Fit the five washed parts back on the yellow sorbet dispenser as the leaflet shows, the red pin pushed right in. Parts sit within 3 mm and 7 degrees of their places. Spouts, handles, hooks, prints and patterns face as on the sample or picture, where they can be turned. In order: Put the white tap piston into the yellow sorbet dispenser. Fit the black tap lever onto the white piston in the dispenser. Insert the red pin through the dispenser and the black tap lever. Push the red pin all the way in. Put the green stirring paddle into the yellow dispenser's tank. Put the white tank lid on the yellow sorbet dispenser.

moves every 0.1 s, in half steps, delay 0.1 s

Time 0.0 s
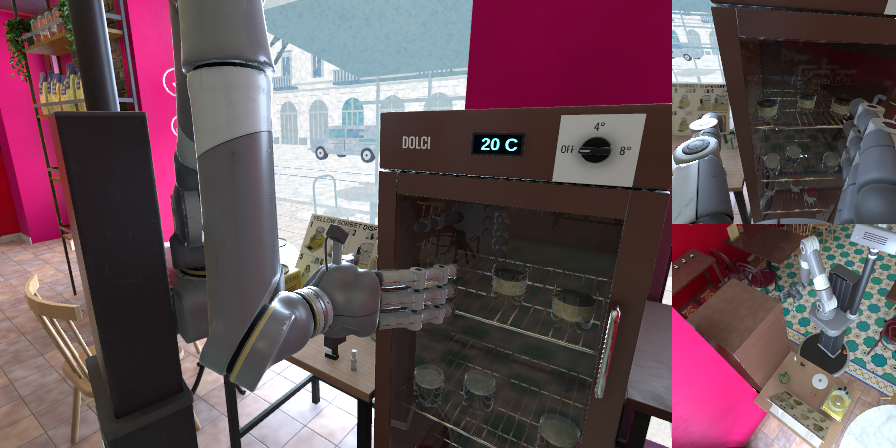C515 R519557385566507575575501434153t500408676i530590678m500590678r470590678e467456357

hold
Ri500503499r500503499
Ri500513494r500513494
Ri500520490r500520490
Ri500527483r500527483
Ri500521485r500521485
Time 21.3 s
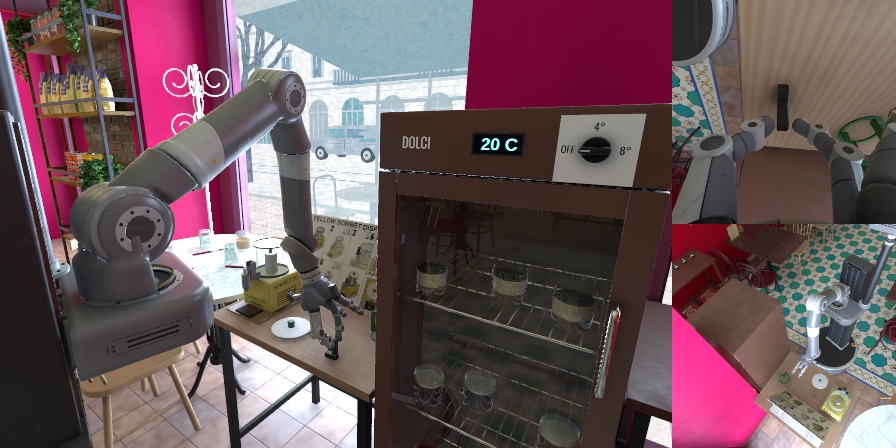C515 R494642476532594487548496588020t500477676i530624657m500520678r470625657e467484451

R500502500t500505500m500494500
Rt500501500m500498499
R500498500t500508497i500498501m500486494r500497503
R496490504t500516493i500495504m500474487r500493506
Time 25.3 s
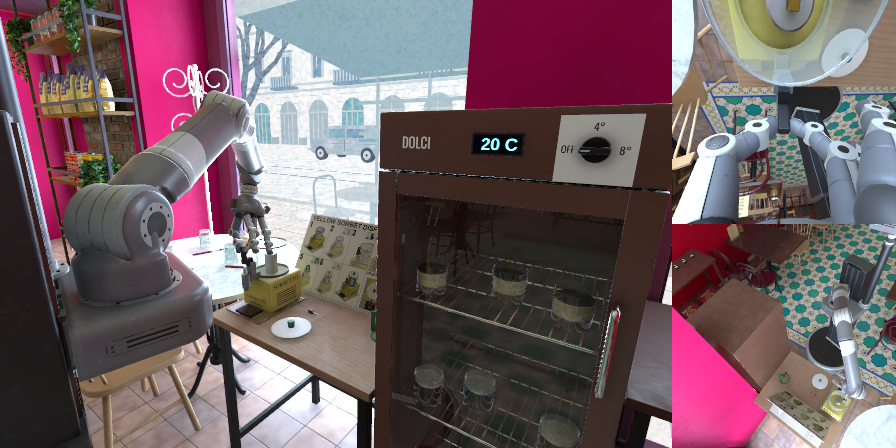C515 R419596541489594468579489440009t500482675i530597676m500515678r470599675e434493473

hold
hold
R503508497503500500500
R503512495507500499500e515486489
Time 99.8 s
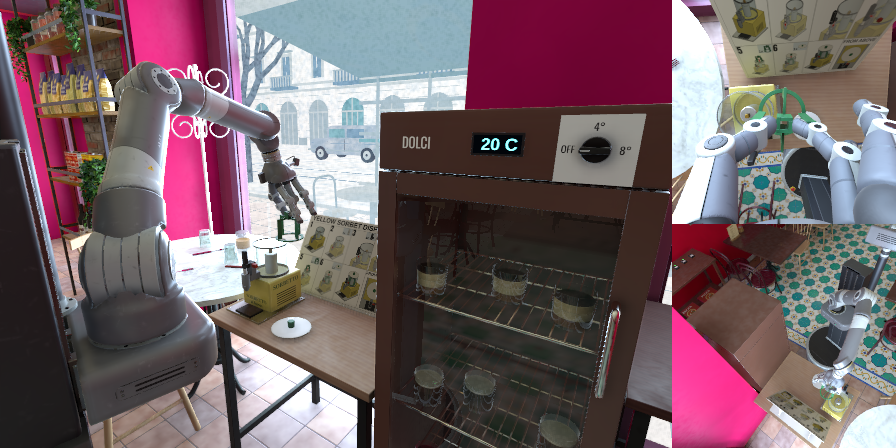C515 R453568553520597517572497431016t500480676i530594677m500519678r470595676e399483453

R434516540500490500500
R456516526
R475514514
R490508507
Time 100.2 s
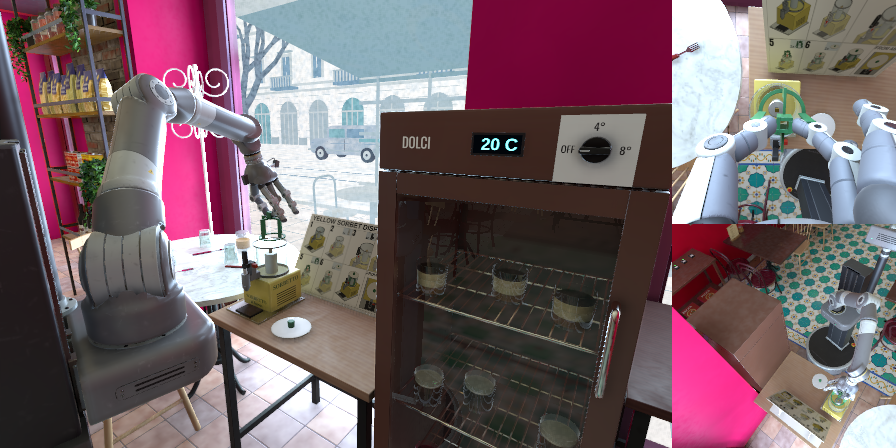C515 R439570562519597518578496438016t500480676i530594677m500519678r470595676e395487457

hold
hold
hold
hold
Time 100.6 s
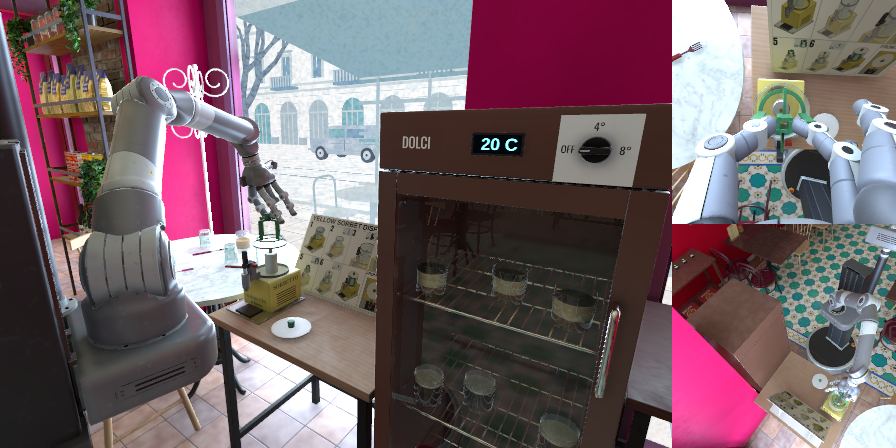C515 R437572563519597518578496438016t500480676i530594677m500519678r470595676e394488458

hold
R501508499t500506498m500491497
R500518497500498500500t500505498m500492498
R499534499i500501499m500493498
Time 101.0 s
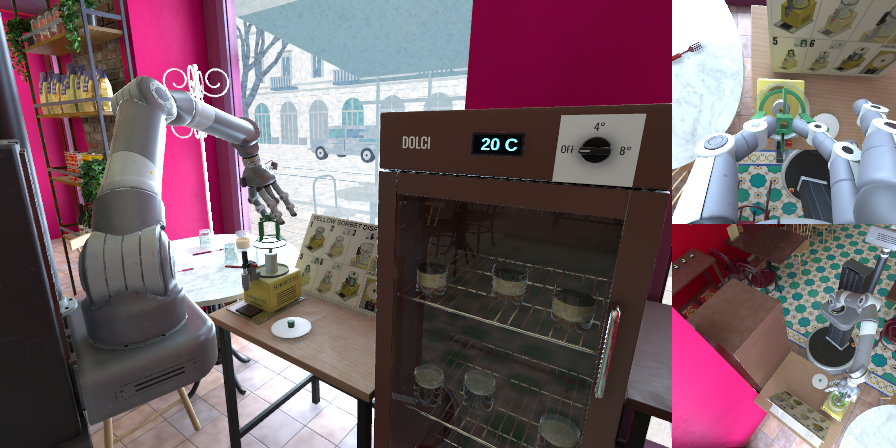C515 R437573563519597518578496438016t500480676i530594677m500519678r470595676e394488458

R499550499500498500500t500504499i500502499r500502499
R500564500i500504498m500493498r500503498
R500568500i500505498m500494498r500505498e488522516
R501566499i500505498r500505498
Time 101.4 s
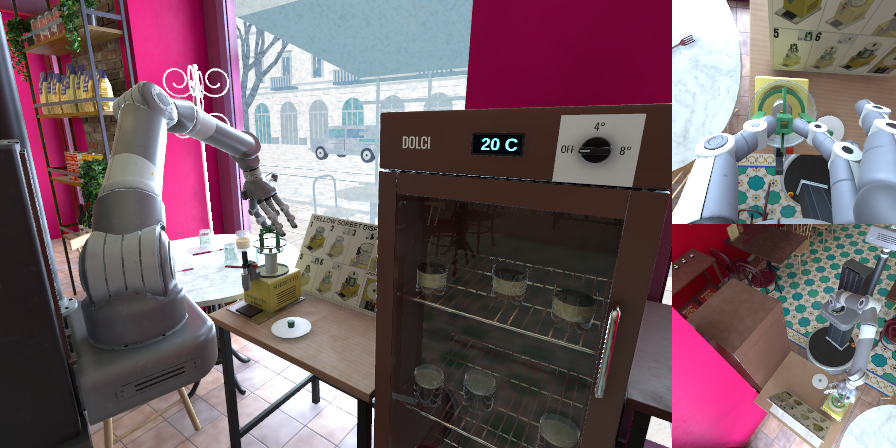C515 R437585563518597518579496439017t500479676i530597675m500519678r470597675e394491460

R500558500i500504498r500504498
R501542499i500503498r500503498
R500524500i500503498
R499510499r500502499
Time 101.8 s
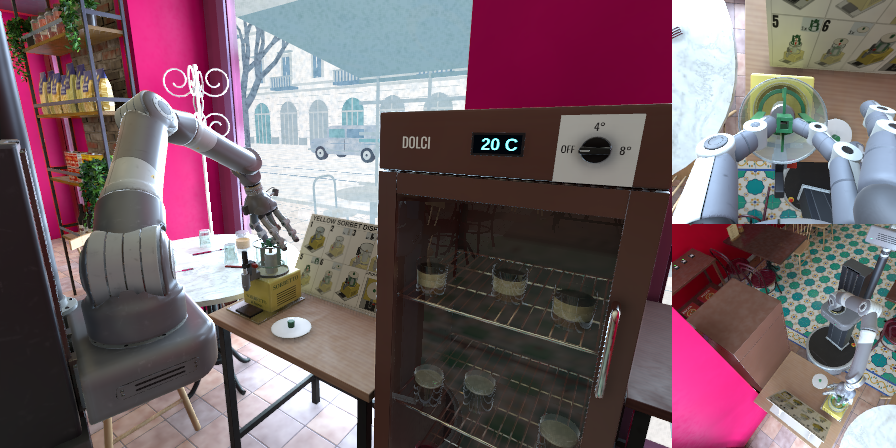C515 R437596563518597518579496439017t500479676i530602673m500519678r470602673e392495463

Ri500502499r500502499
Rt500504498
hold
hold
R500504500
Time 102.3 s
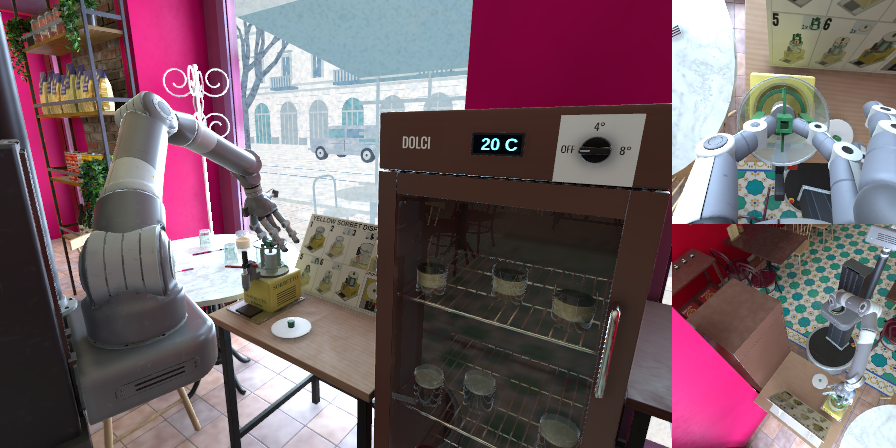C515 R437597563518597518579496439017t500479676i530604672m500519678r470604672e392495463

R500510500
R500514500
R500516497
R499516499
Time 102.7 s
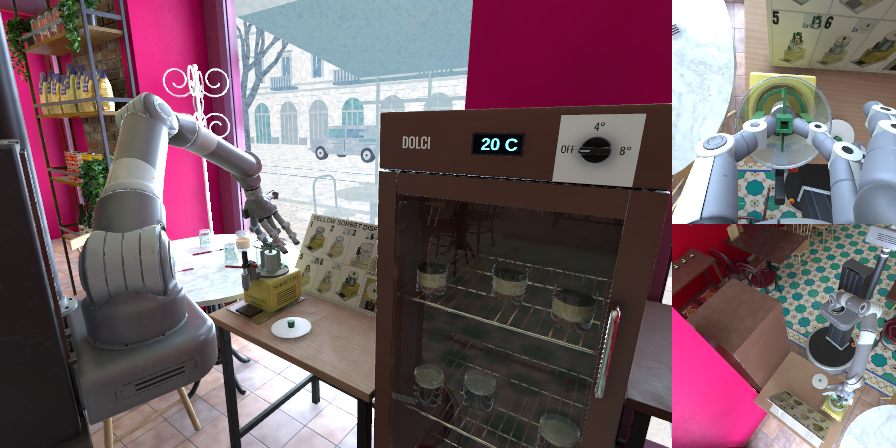C515 R437599563518597518579496439017t500479675i530604672m500519678r470604672e392496464

R500516500
hold
hold
R500500500
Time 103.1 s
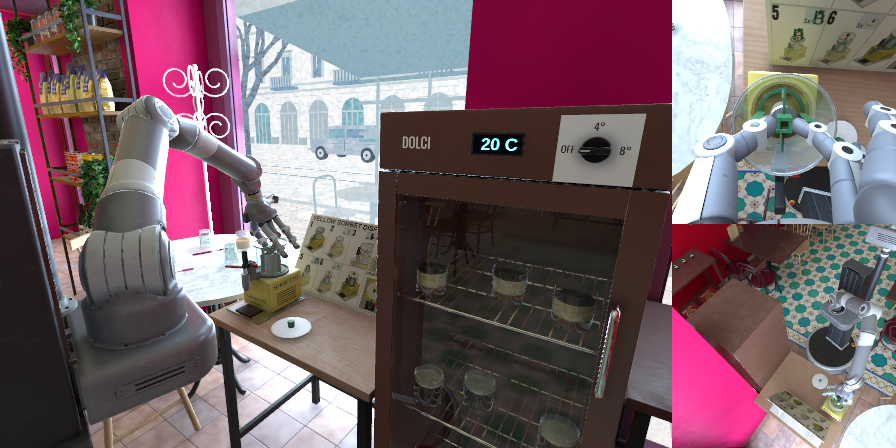C515 R437602563518597518579496439017t500479675i530604672m500519678r470604672e392497464

hold
Rt500503499i500501500m500496499r500501499
Rt500501500m500499500r500501500
R501498499t500499500i500499500m500501500r500499500
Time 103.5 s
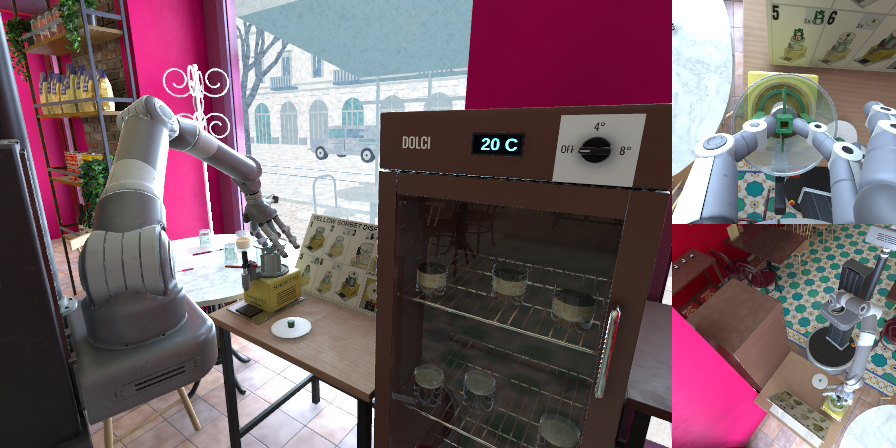C515 R437602563518597518579496439017t500479675i530605671m500519678r470604671e392497465

Rt500498500i500499500m500502500r500499501
R501496499t500496500m500503500r500499500
R503488497t500495500m500504500
R506476492t500493500i500510494m500507500r500510494
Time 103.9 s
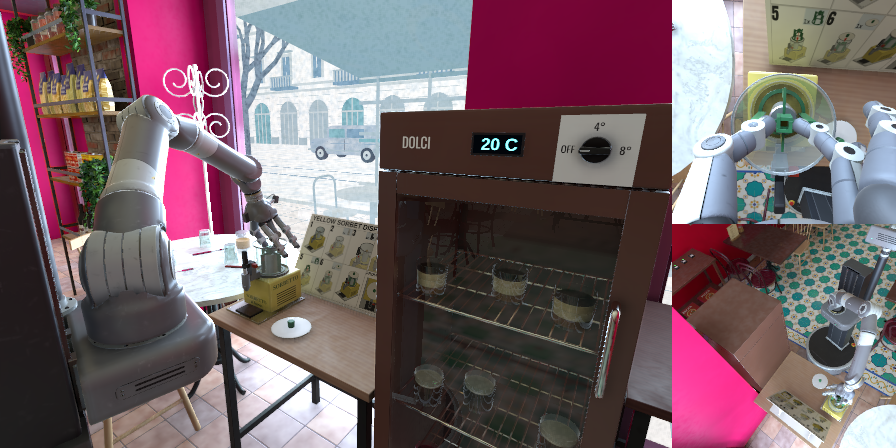C515 R437601562518597518579496439023t500476676i530604672m500522678r470604672e392497464

R517458480504496502500t500494500i500514491r500514491
R532446466508490506500i500514490r500515489
R548448446515482511500i500511492r500511491
R555460432519476512500i500507494r500508494
